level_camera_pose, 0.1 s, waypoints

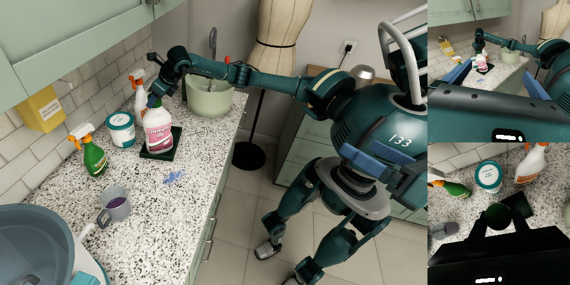R -179 491 709, -48 86 18, 34 0 94, 48. L 304 287 300, -49 16 86, 85 30 43, 110. Camera 744, 5 69 72, 100 -8 0
R455623427452586518534500594048 L576572325451516586585530543110

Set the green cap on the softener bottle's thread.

R455625427459587528556500583039 L575572325451516586585530543110
